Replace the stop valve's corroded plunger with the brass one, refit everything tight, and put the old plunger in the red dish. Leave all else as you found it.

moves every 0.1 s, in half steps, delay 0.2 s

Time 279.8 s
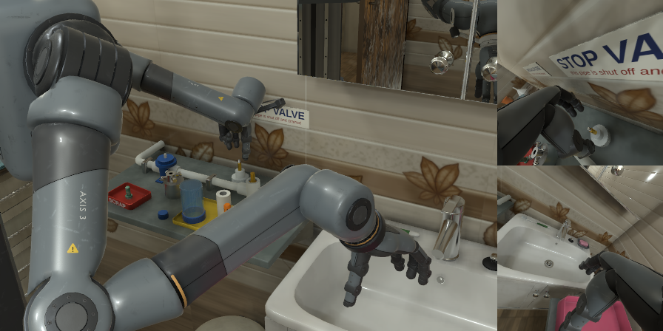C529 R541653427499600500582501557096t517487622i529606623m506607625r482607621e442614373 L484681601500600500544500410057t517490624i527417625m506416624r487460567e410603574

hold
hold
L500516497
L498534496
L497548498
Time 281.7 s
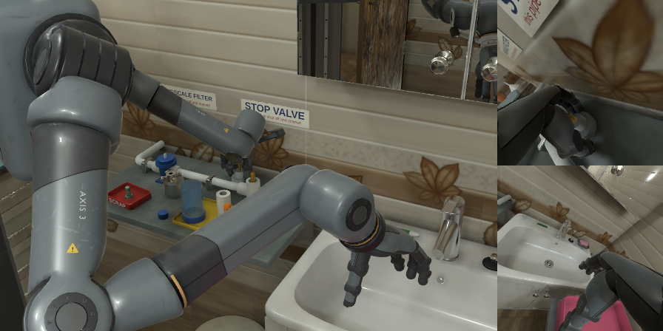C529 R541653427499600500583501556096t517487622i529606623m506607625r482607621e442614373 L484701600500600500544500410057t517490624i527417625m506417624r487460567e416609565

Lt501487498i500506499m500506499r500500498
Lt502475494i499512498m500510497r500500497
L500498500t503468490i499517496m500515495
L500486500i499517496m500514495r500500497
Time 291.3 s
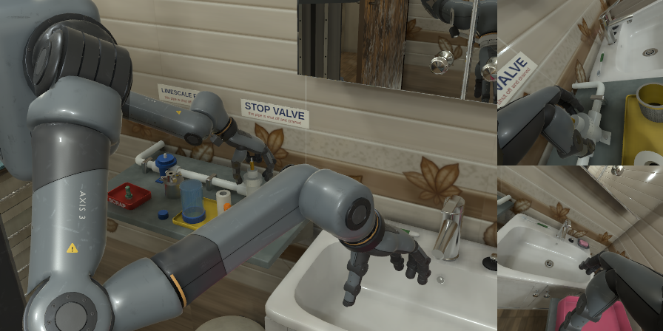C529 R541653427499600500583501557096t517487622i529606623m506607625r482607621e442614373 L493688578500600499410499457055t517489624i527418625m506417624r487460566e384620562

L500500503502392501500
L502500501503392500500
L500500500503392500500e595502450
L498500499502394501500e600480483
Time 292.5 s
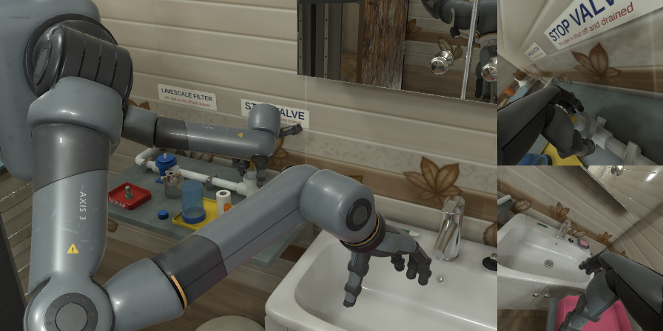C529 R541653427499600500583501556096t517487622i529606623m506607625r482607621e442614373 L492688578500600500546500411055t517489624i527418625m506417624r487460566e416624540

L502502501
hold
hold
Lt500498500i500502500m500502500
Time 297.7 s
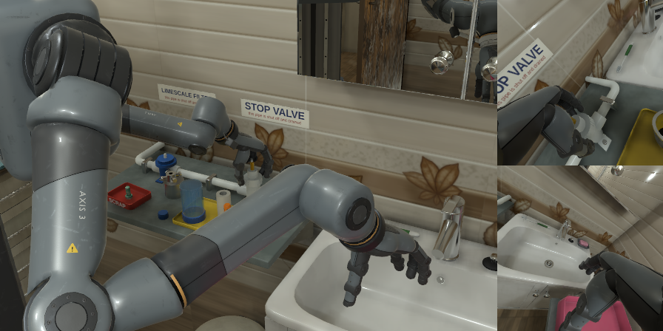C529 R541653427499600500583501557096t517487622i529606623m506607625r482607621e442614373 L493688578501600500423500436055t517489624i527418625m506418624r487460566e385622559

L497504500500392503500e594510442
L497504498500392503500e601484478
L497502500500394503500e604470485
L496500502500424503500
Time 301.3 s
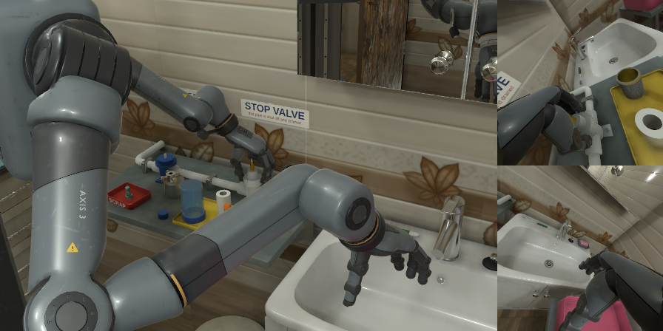C529 R541653427499600500583501556096t517487622i529606623m506607625r482607621e442614373 L493689578501600501402500521038t516481624i526425625m506427624r487459557e395591585

L500500497499538502500i499514497m500511497
L498500499499550502500t502473493e506548479
L498502499500570503500
R500500500 L498502499499574502500
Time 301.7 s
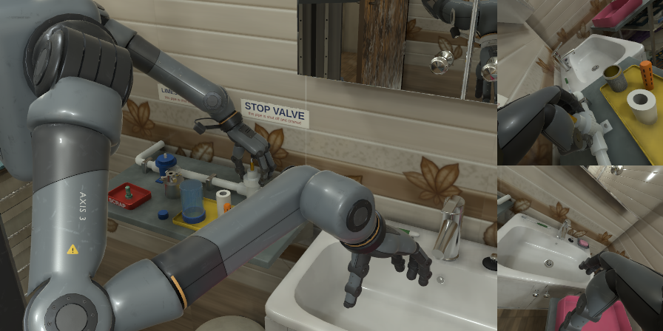C529 R541653427499600500583501556096t517487622i529606623m506607625r482607621e442614373 L493689578500600501412500548038t518480624i526425625m506427624r486457556e402587585

L498500499499546502500
L497500498500516500500
hold
L498500499
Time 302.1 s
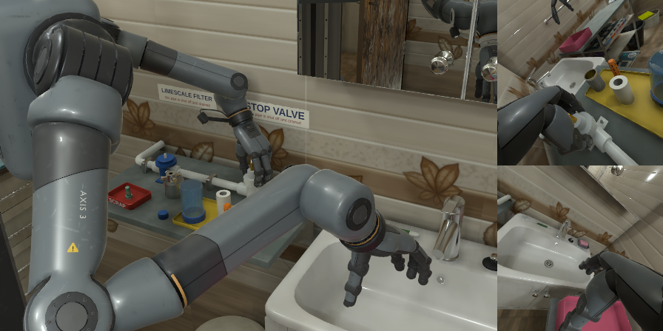C529 R542653427499600500583501556096t517487622i529606623m506607625r482607621e442614373 L493689578500600500443500582038t517480624i526425624m506427624r486457556e409594580

hold
hold
L498500499502498501500t502482496i499509499m500508498
L498500499502494501500t500495500i500503500m500502500
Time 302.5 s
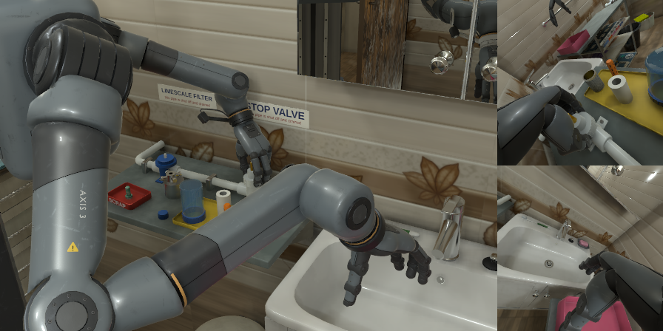C529 R541653428499600500582501557096t517487622i529606623m506607625r482607621e442614373 L493689578501600499443501582038t517480624i526425624m506427624r486457556e409594580

R498500499 L498500499500478500500t500501500i500499500m500499500
L498500499500462500500t500501500i500498500m500498500
L497502500501454498500t501501500i500497500m500498500
L499502502501452498500t501501500i500497500m500498500e471474520
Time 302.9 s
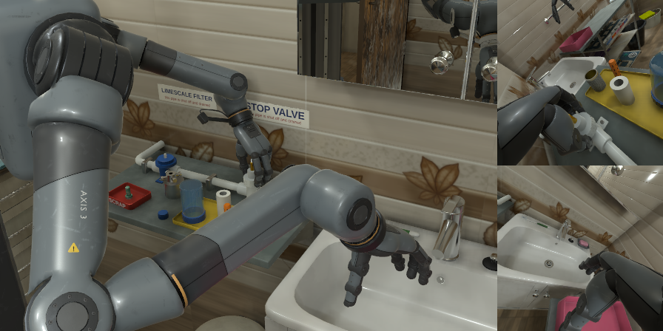C529 R541653427499600500582501557096t517487622i529606623m506607625r482607621e442614373 L493689578500600500437500578041t516482624i526425625m506426625r486457556e407594580

L500500503500450500500t501506500i501494500m500494500r500501502
L500498503500450500500t501506500m500493500r500502506
L500500497500452500500i500497500r500503506e468504502
L501500493498454499500t500502500m500498500r500502507e450544486
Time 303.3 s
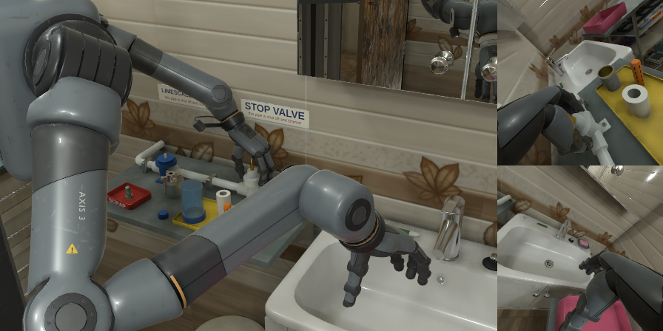C529 R541653427499600500583501556096t517487622i529606623m506607625r482607621e442614373 L493689578500600500413500550047t516484624i526421625m506422625r486457557e401589585

L498500496500454497500r500501505
L500500500501452498500m500501500
L500500500501446498500t500499500r500500502
L503502500501426498500
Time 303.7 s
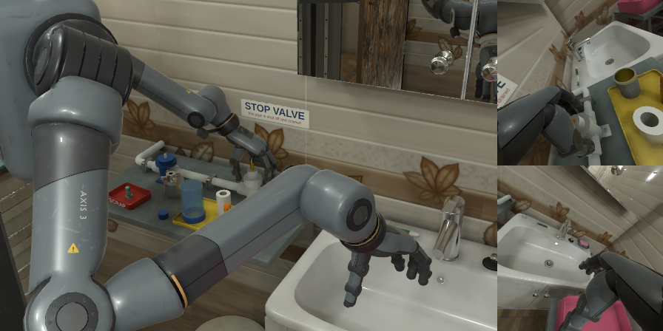C529 R541653427499600500582501557096t517487622i529606623m506607625r482607621e442614373 L493689577500600500401500517056t517489624i527418625m506417625r487460564e392595583

L502502501501406498500
L498500503501396498500
L498500503503394500500e527570414
L499500502502392501500
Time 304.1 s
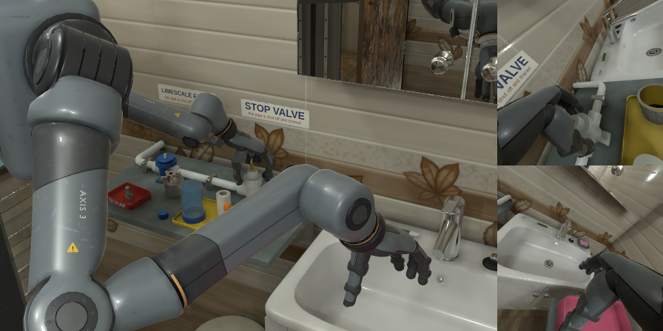C529 R541653427499600500583501557096t517487622i529606623m506607625r482607621e442614373 L493689577500600500407500463055t517489624i527418625m506418625r487460566e384614569

L502502501502392501500
L500502500502394501500e586524433
L501500498500394500500
L500500497500394500500e605486461
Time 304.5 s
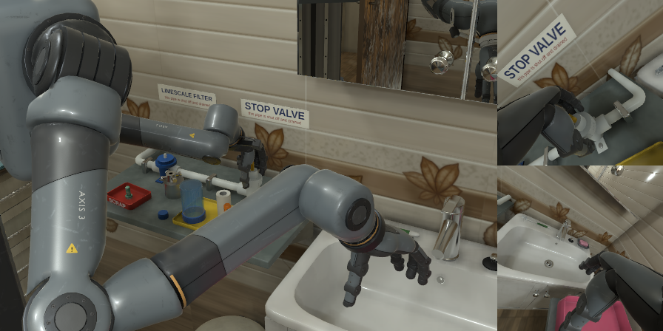C529 R541653427499600500582501557096t517487622i529606623m506607625r482607621e442614373 L492689578500600500463500407055t517489624i527418625m506418625r487460566e393626551

L500500497500404503500
L500498500500442503500
hold
hold
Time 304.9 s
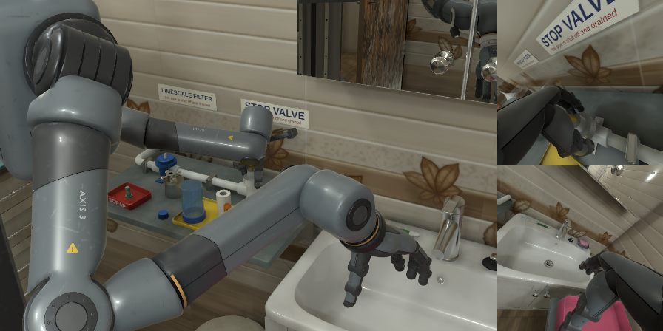C529 R541653427499600500583501556096t517487622i529606623m506607625r482607621e442614373 L493688578501600500539500408055t517489624i527418625m506418625r487460566e414625541

hold
L497500500
hold
Lt500494500i499506500m500506500
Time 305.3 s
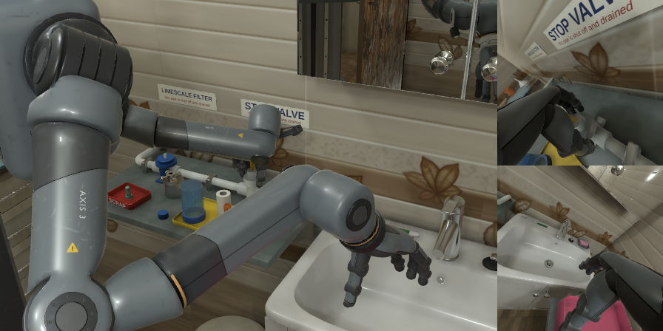C529 R541653427499600500583501556096t517487622i529606623m506607625r482607621e442614373 L492688578500600500546500411055t517489624i527418625m506418625r487460566e417624540

Lt500489500i499512500m500512500
L500500500500502500500t500495500i500502500m500502500
L500500500500504500500t501484497i499508499m500507498r500499498
L500500500500504500500t502473493i499512497m500511496r500500497
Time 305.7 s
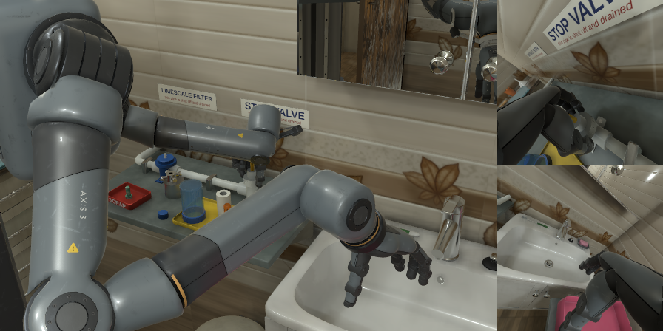C529 R541653427499600500582501557096t517487622i529606623m506607625r482607621e442614373 L492689578500600500546500411045t517484624i526423625m506423625r487460566e417624540

L499500502500504500500t503467490i499517496m500516495
L499500502500518500500r500500497
L499500502500538500500t503467489i499518496m500517495r500500497e460510522
L499500502500562500500
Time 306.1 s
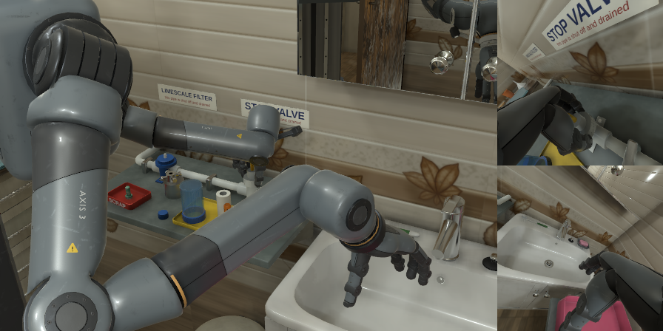C529 R541653427499600500583501556096t517487622i529606623m506607625r482607621e442614373 L493689578500600500544500410039t517480623i526425624m506425624r487460564e416624540

L499500502500586500500t503468490r500500497
L499502502499600502500t504469490i499516496m500516495e409496560
L500502500499604502500t503471491i499515497m500515495r500499497
L500502500500604500500t503473492i499514497m500513496e423466572
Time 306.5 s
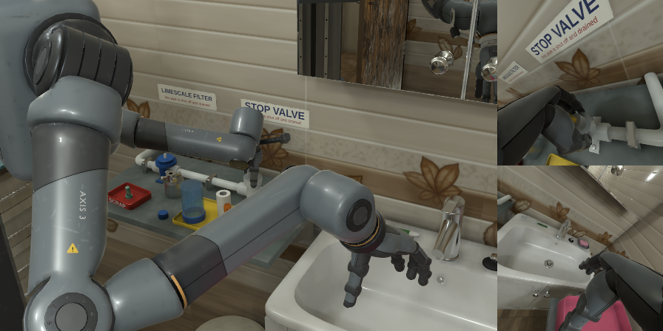C529 R541653427499600500582501557096t517487622i529606623m506607625r482607621e442614373 L493689578500600500500500400038t516480623i526426624m506426624r487460561e403626547

L500502500500606500500t503474493i499513497r500499498
L500502500499606502500t503475494i499512498m500512497
L501502498497604500500t503476494r500499499
L501502498497594500500r500499499e505416578
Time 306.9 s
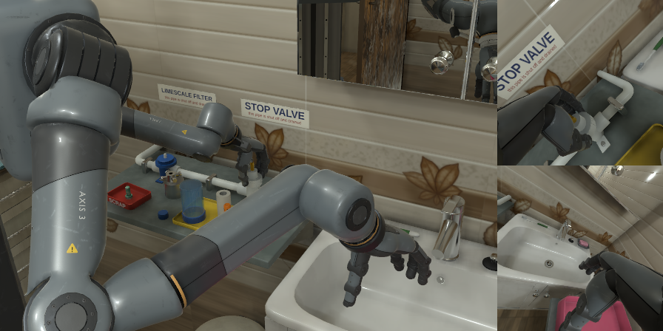C529 R541653427499600500582501557096t517487622i529606623m506607625r482607621e442614373 L492689578499600501428500430039t516480623i526426624m506426624r487459558e387620563

L501502498497580500500
L501502498497570500500
L501502498499560502500t504475494
L500502500499548502500
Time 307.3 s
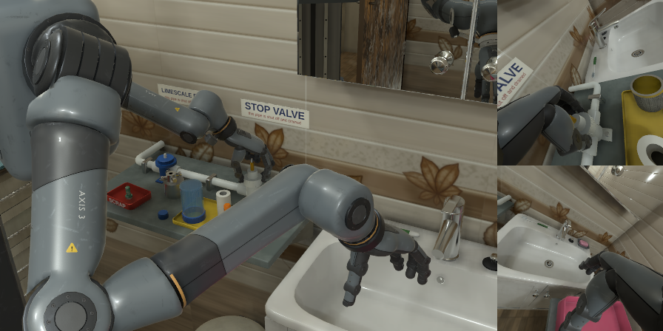C529 R541653428499600500582501557096t517487622i529606623m506607625r482607621e442614373 L493689578500600501400500494039t516481623i526426624m506425624r486458557e387603579

L500502503499540502500e555442518
L500502503502538501500
L500502500500540503500t502474493e515514491
L500502500500548503500e506544479
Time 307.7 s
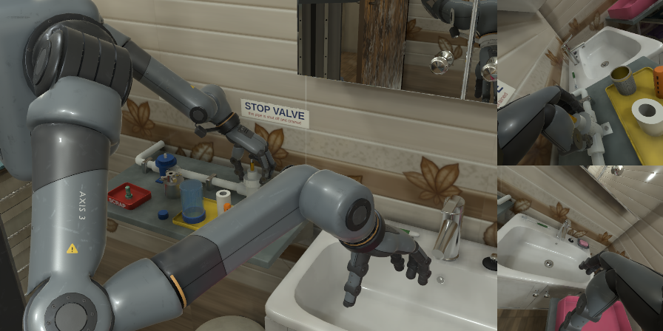C529 R541653427499600500583501556096t517487622i529606623m506607625r482607621e442614373 L493689578501600500406501533039t518481624i526426624m506426624r486458556e399587586

L499502502500566503500e524552470
R500500503 L497502500500576503500t501473493i499513498
L498502499499554502500m500512496
hold
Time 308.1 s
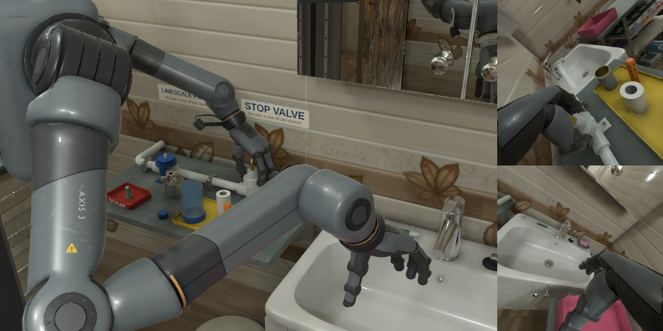C529 R541653427499600500583501556096t517487622i529606623m506607625r482607621e442614373 L493689578501600501425500566039t518481623i526425624m506426624r486458556e403593582

Lt501474493
hold
R498500499 L500502500t501479495i499510498m500510497
Lt501492499i500504499m500504499
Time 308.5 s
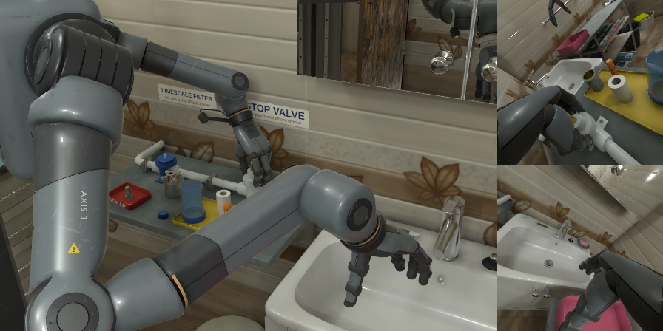C529 R541653427499600500583501557096t517487622i529606623m506607625r482607621e442614373 L493689578501600500443501582039t517481623i526426625m506426624r486458556e408595579

R501500498 L500502500502494501500t501501500i500499500m500501500
L500502500500480500500t501501500m500499500
L500500500500464500500t501501500i500498500m500498500
L499500502500454500500t501501500i500497500m500497500e467482520
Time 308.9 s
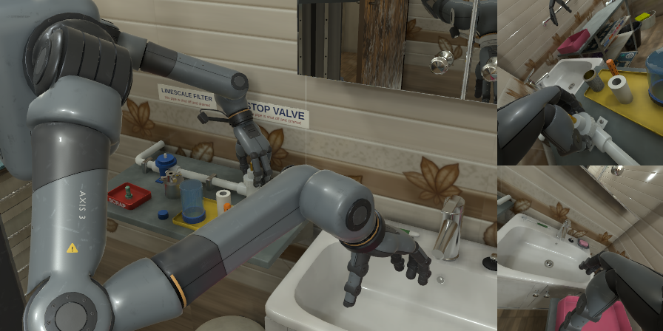C529 R541653427499600500583501557096t517487622i529606623m506607625r482607621e442614373 L493689578501600500440500580041t516483624i526425624m506425625r486458556e406595580

L499500502500450500500t501505500i500495500m500495500r500500501
L499500502500448500500t500507500i501492500m500494500r500501505e477470520
L498500499500448500500t500505500m500496500r500502506e476478514
L500500497501450498500i500498500r500502507e468506502
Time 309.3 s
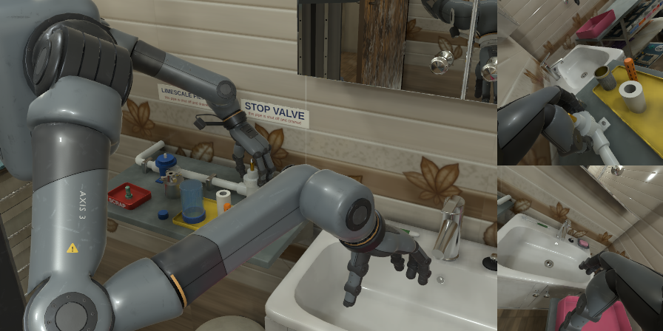C529 R541653427499600500582501557096t517487622i529606623m506607625r482607621e442614373 L493689578500600500416500554048t517485624i527421625m506421625r486458557e400590584

L499502494498452499500i500501500r500501505
L501500496498454499500i500502500r500500504
L500500500501452498500t500499500
L500500500501442498500
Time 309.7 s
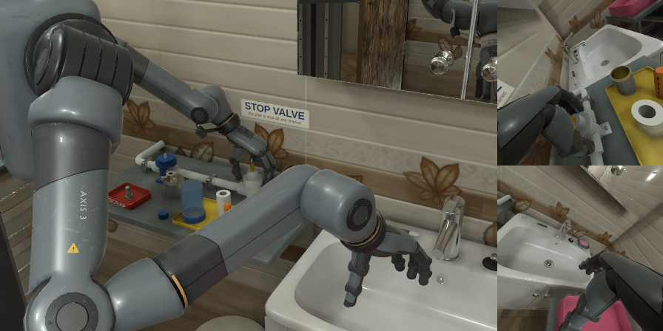C529 R541653427499600500582501557096t517487622i529606623m506607625r482607621e442614373 L493689578500600500403500524056t517489624i527417625m506418625r487460564e394592584

L500502500501420498500r500500501
L500502500501404498500
L499500502501396498500e506584413
L500500503503392500500
